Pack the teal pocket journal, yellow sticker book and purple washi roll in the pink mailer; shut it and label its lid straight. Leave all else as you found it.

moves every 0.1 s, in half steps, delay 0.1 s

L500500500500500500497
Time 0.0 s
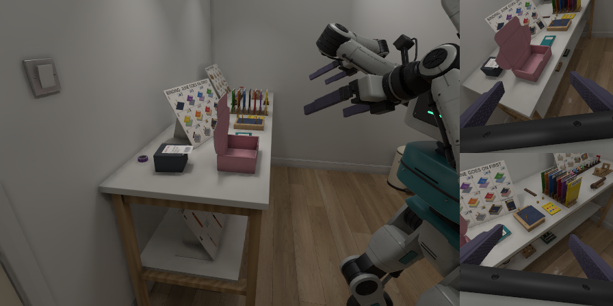C525 R604546554438553558576524560128e584501474 L564545412459551576591515538129e586553299

R509486490504498491500e500488482 L496500481500494498500
R523462475508498475500e501478453 L491498451499486496492
R528440453512500458500 L487496425498480493500
R526428436516506442500 L486496414498476491496
R510434432520516435500 L484496412498476491500
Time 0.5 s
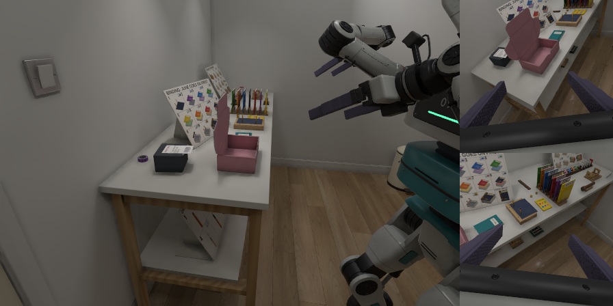C525 R609536547451561562579501561128e583500464 L562544400453553571586512549116e590552293

R495448435524526436500 L483496409498476491496
R483462444529534441500 L483498409498474489500
R474472455535538447497 L484498412498474489495
R470476462544538453500e524706452 L486496412498476491500
R467478465551534459500e547700476 L487496410498476491496
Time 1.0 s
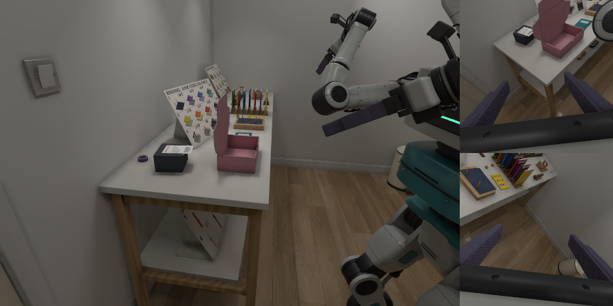C525 R607524531507552585577443528128e574541435 L558543375442558557573506568107e601550279

R465480465558530465500e569686502 L487496410498474491500
R461478464561524468500e583676549 L485496410498474491496
R458480461563520468500e593654574 L485496410496474491500
R455486456564518466500e600624572 L487496410496474491496
R457488448562518464500e599596569 L487496408498474491500
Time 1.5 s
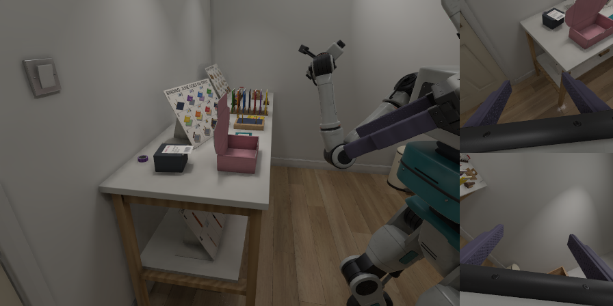C525 R597518520537491592555422470125e593590441 L555542350435564541555501584095e615546267

R461490441560518463500e593572574 L487498408498474491495
R465492434558524463500e583552576 L487498408498476491500
R470494427558530463500 L487496410498476491496
R475498416556538466500 L487496408498474491500
R477500406554544472497 L489496409498474491496
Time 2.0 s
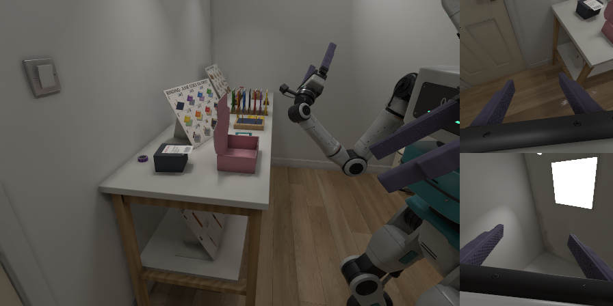C525 R587515501541431560517441421125e617608460 L552541325433570525534499594086e627543261

R478504396553546478500 L489496409496474491500
R476510387553550486500 L489496409496474491495
R474520378555552495500 L489498409498474491500
R469528373557550502500e486480550 L487496408498474491496
R464538370558548508500e475474545 L489496409498474491500
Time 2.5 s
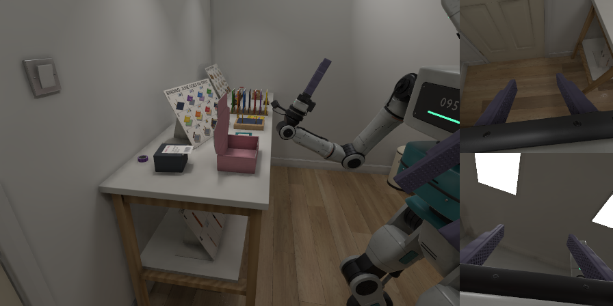C525 R581519470543410498469487406122e621607474 L549540300436576508510498599073e634541259

R460550367558548516500e465470535 L489496411498474491497
R456560368558544522497e456466528 L491496418498476493500
R449570370559538527497 L492496430498480493500
R446578374560532533497 L495498453497486495500
R445584380559528537500 L498500481
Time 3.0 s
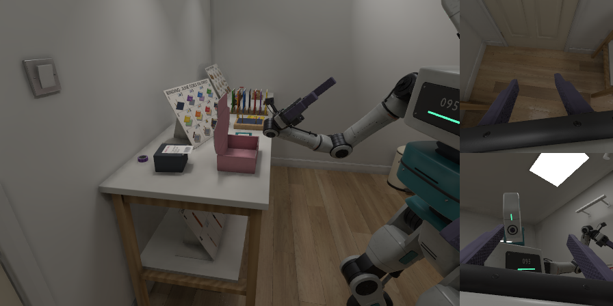C525 R569535434546437437434523429121e611600482 L547539278441581494489499599070e633539259

R445588386560522539500
R446590392562516542500
R450592399561510546500
R454592409561504548500
R460588420558498549500
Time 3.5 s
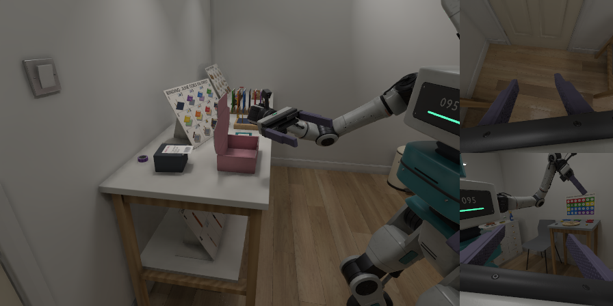C525 R555560403548499412415524453119e594585480 L547539277442581493487500599070e632539259

R465586434558492551500 L500500500
R470582447555488552500
R471576458554484550500
R474568471552482548500e463436464
R477558484547480542500e470438470
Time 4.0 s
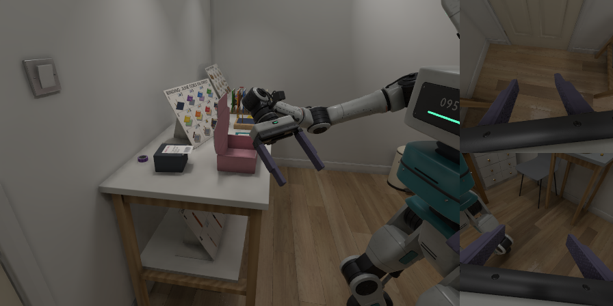C525 R547583388542562434413507451119e580569470 L547539277442581492487500599070e632539259

R481544493537482534500
R486532497528486527500
R492520498519490517500
R496506499508496508500 L500500500
hold
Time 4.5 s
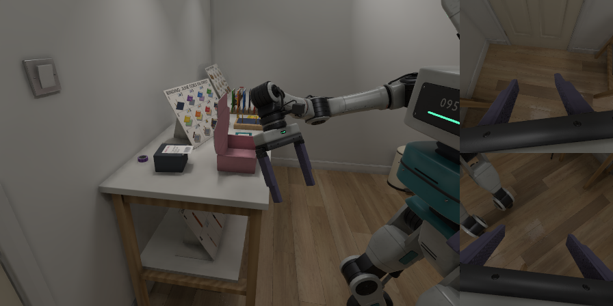C525 R543593386530586460420500440119e575558462 L547539277442581493487500599070e632539259

hold
hold
B500500498
B500500493
B500500486
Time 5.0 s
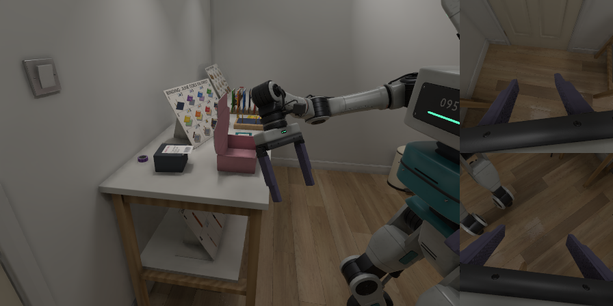C525 R543592387529587460420500441119e575557462 L546539277442581493488500599070e632539259

B501500479
L500500502 B501500472
R500502502 L498500501 B501500465
B501500458
L500500502 B501500452
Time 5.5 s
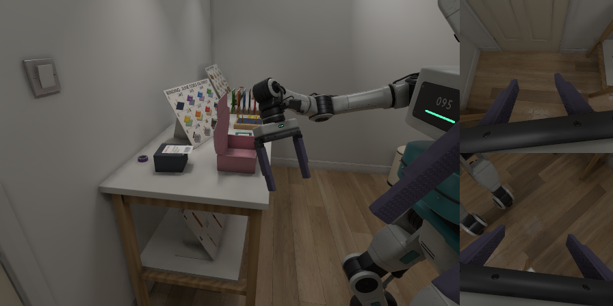C525 R542593400525587457414500449119e581558470 L534539290441581499498500600070e619539263

B501500447
B501500442
B501500437
R501500502 L500500502 B501500433
B501500429
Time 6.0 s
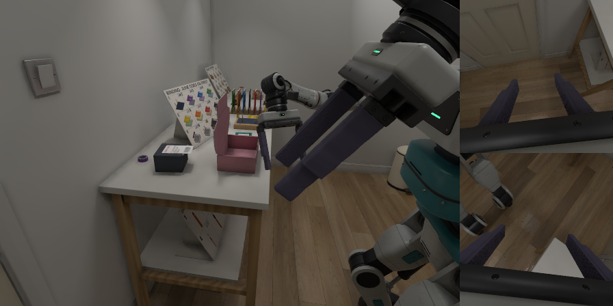C525 R546593426515587453405500470119e599558486 L514539322442581512520500598070e592539275

B502500425
B502500422
B502500421
B502499419
L500498500 B502499418
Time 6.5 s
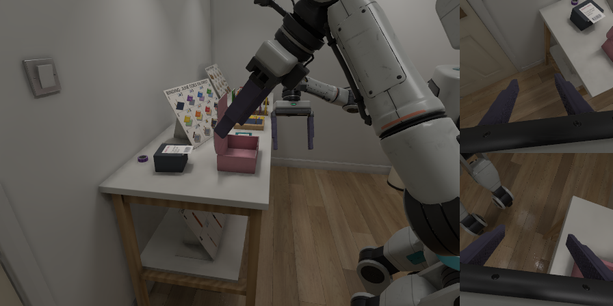C525 R560593460500587450400500499119e627558502 L498539369449581528548500588070e560539301

B501500417
B501500417
B502500418
B502500420
B502500422
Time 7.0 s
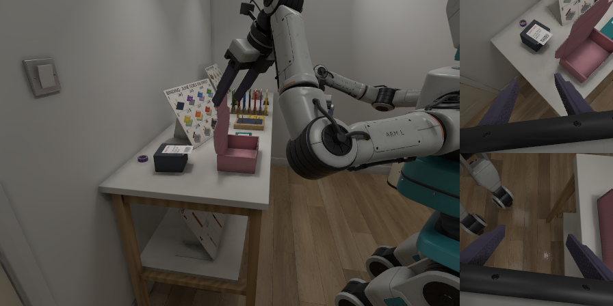C525 R585593490485587453405500530119e662558508 L498539423460581543573500568070e535539339

B501500425
B501500428
B501500431
B502500436
B502500441
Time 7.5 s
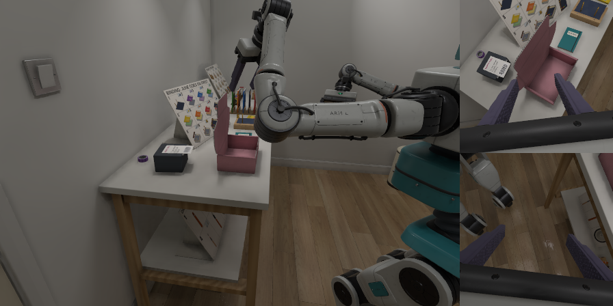C525 R614593508472587459417500555119e693558504 L511539468473581552589500545070e524539378

R498500500 B501500446
L500500498 B501500451
B501500457
L498500500 B501500463
L498500500 B500500470
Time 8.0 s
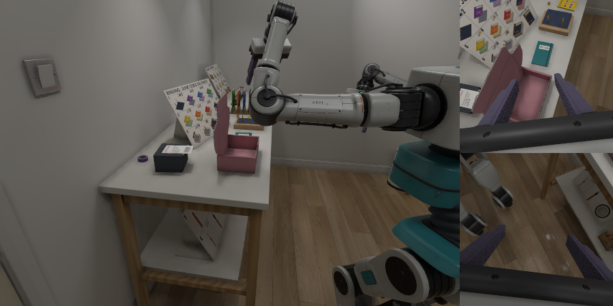C525 R635593516465587465429500570119e714558496 L528539496484581556596500528070e523539407

L499500498 B500500477
B500500484
R498500500 L499500498 B501500491
B502500499
R498500500 B507500508
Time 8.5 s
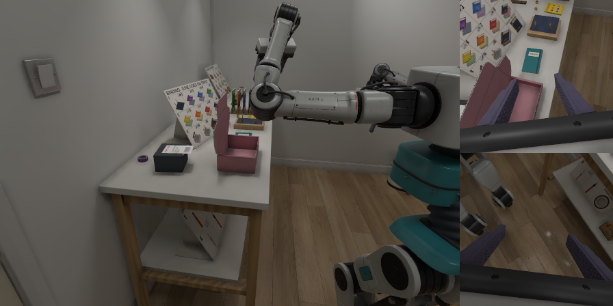C525 R643593517463587467434500575119e722558492 L534539504488581557598500521070e524539418

B517500519
B528501530
R497502503 L497504503 B537501540
L496502501 B545502550
R498500500 B552503558
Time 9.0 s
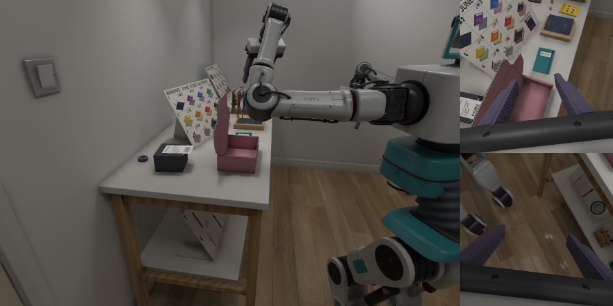C525 R628592528466587463426500567119e711558508 L521539503481581556595500531070e521539416

B558503564
L498502500 B562504569
B565504572
B566505574
R498500500 B566505574
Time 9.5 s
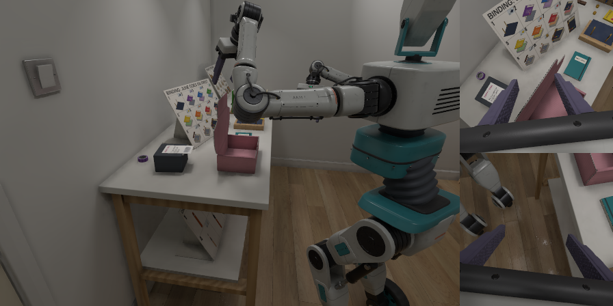C525 R582592549478587455410500543119e664557556 L486539494466581548582500557070e511539410

B565504572
B561504568
R500500500500500500500 B556504563
B550503557
L500500500 B544502549
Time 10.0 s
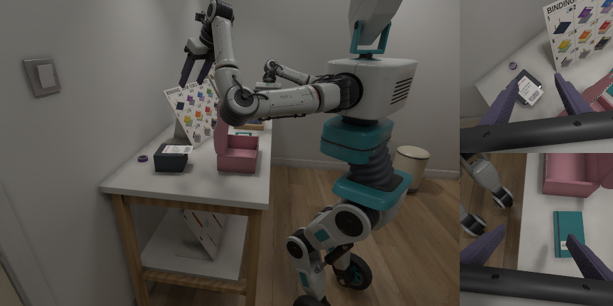C525 R541593555490587451402500521119e623557579 L461539480456581539567500575070e505539405

B535501539
R502498500 B526500528
R504498499 L502498499 B516500518
R504498501 L501498502
hold
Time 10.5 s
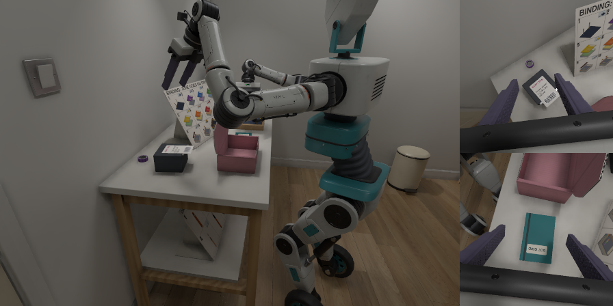C525 R520593555496587450400500509119e596557590 L450539471452581534557500582070e502539401

L502498499
hold
hold
hold
hold
R495528495
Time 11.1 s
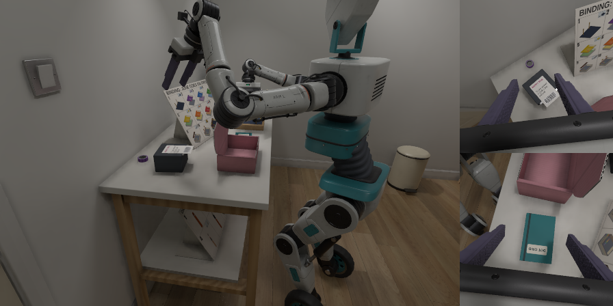C525 R521592555495587451400500510119e596557590 L450539472452581534557500582070e502539401

R492558492
R489576487
R487582487
R490574489
R493558494
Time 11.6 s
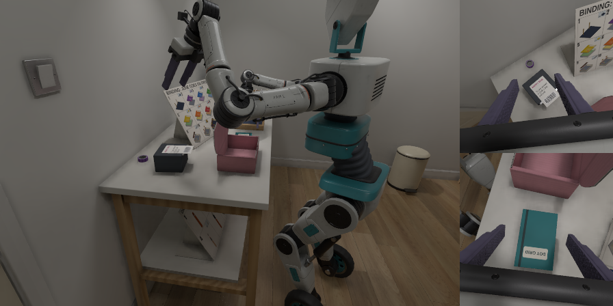C525 R519608553495587450400500510119e595564587 L450539472452581534557500582070e502539401

R495544497
R499536498
R500522500
hold
R500500500
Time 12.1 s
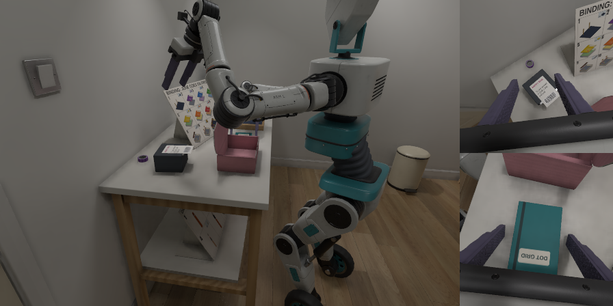C525 R518619552495587450400500510119e596568585 L450539472452581534557500582070e502539401

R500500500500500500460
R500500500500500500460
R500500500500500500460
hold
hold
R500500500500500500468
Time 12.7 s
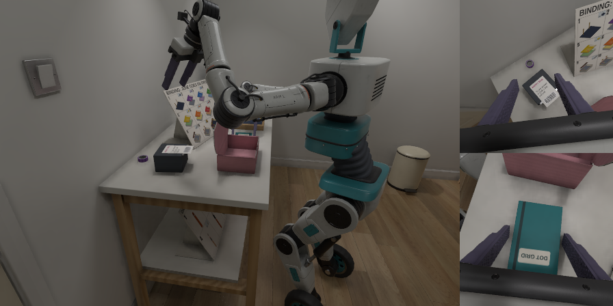C525 R518619552495587450400500510091e596568585 L450539472452581534557500582070e502539401

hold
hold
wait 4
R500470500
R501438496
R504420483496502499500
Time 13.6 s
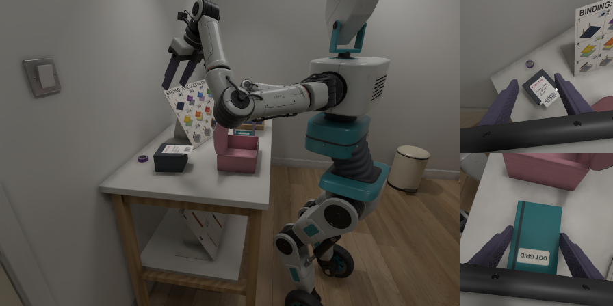C525 R518615552495587451400500510089e596567586 L450539472452581534557500582070e502539401

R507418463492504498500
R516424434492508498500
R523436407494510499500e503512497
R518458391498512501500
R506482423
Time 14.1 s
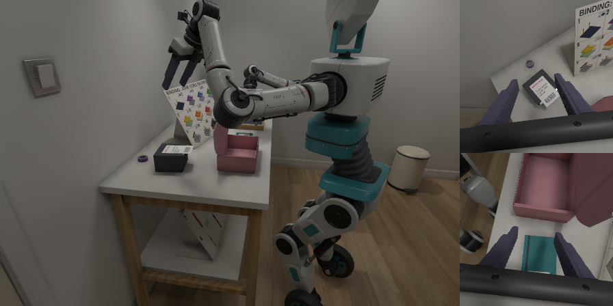C525 R522595535492585447401501517070e596564587 L450539472452581534557500582070e502539401

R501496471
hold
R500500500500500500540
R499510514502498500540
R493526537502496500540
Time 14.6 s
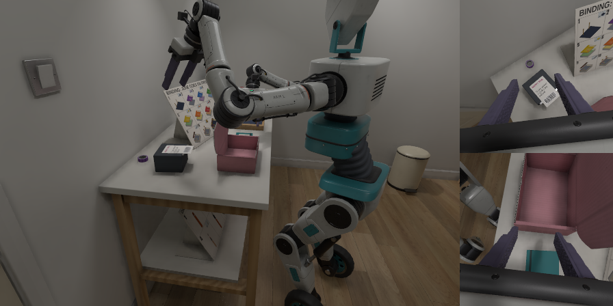C525 R522594528490585448402500519070e595566585 L450539472452581534557500582070e502539401

R489540563502494499540
R487550577502492499529
R488554575504492501500
R490554566504494501500
R493552548
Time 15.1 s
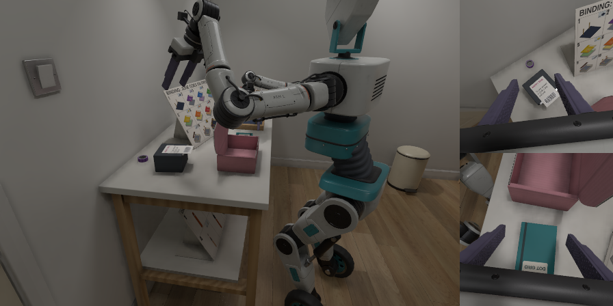C525 R519607546494586449401500512118e596566587 L450539472452581534557500582070e502539401

R496552524502498500500
R498550508
R500544502
R500528500
R500512500
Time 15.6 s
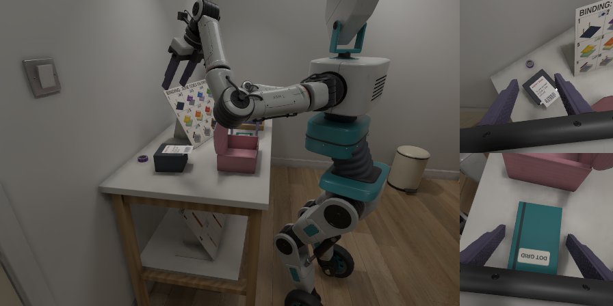C525 R518620550495586450401500510118e597569586 L450539472452581534557500582070e502539401

hold
R500502500502502500460
R500502500502500500460
R500502500500500500460
hold
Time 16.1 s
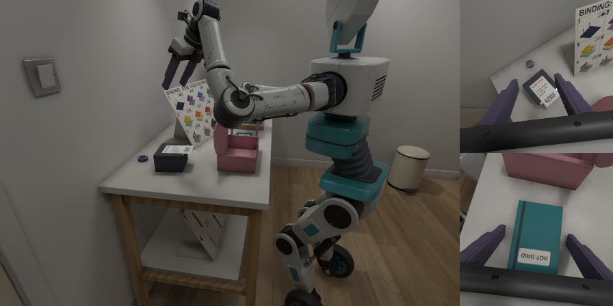C525 R518620551495587450401500511118e597569586 L450539472452581534557500582070e502539401

R500502500
R498502500500500500473
hold
hold
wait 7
R500474498
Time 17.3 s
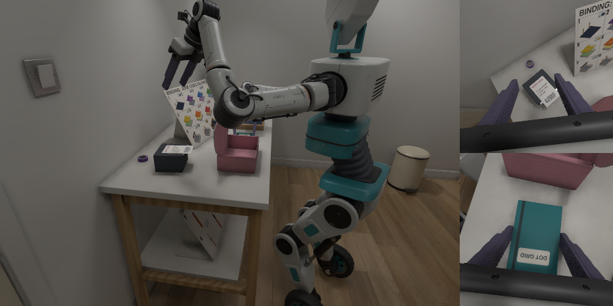C525 R518620551495586450401500511089e597569585 L450539472452581534557500582070e502539401

R501442496
R503418486496502499500
R509414469492504498500
R515422438492508498500e500496502
R518434408492510500500
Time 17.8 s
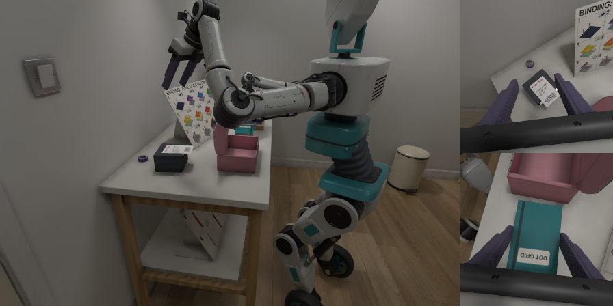C525 R519605547494585448401501513089e596564588 L450539472452581534557500582070e502539401

R513456388496510501500
R502478381500510502500
R488492378503508503500
R477494381504506501500
R468494385504504499500
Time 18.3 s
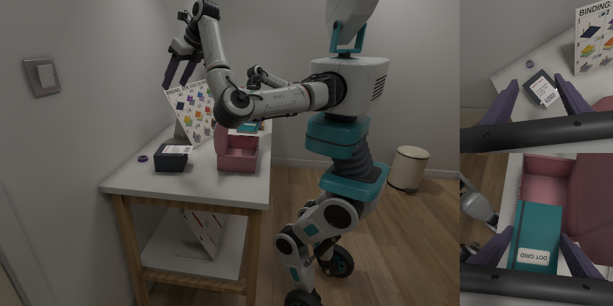C525 R521594518488585448402500522089e592566582 L450539472452581534557500582070e502539401

R464494395504502499500e445486429
R469494416
R477496443502502500500
R486496472
hold
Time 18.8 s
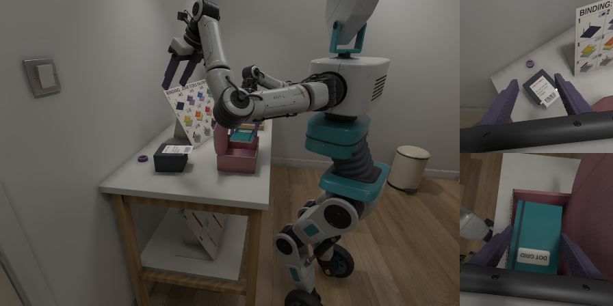C525 R514593492488587452403500524089e579562565 L450539472452581534557500582070e502539401

R500500500
hold
R498504501
R488524505500498500500
R478548507
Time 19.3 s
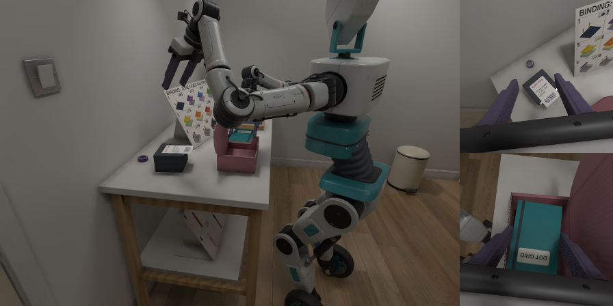C525 R512594491487587452403500524089e578562564 L450539472452581534557500582070e502539401

R482568506
R493576502500500500500
R498572501
R500560502
R500548500
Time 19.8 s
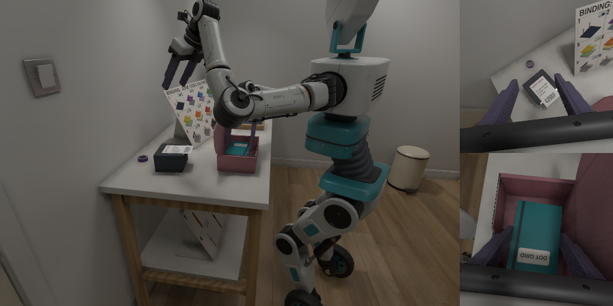C525 R509611492488587451403500524089e580569563 L450539472452581534557500582070e502539401

R500534500500500500510
R500518500500500500508
hold
hold
hold
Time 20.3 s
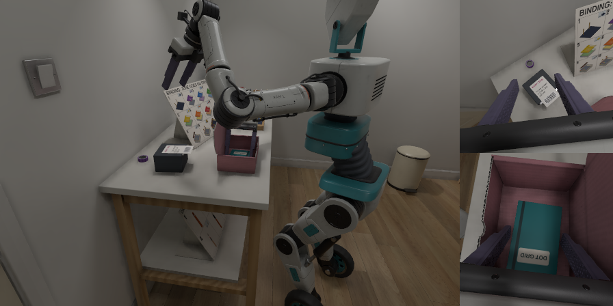C525 R509619492488587451403500524099e582572562 L450539472452581534557500582070e502539401

hold
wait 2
R500468500 L484524506503492497500
R502432499e489476503 L468550515504482493500
R511404497e488466507 L451572523504474491500
R522396503 L440586527504472493500
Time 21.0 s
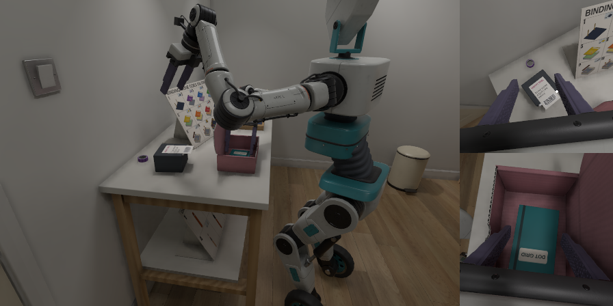C525 R510611492488587451403500524097e580569563 L447544473452582532552497585070e501541402

R536420540500510500500 L435594530501474494500
R544454581498520500500 L433596529498476493500
R539480610496526499500 L433594531495478495500
R532494623496530499500e572522577 L433594529492482498500
R529498628495534497500 L431596529492486500500
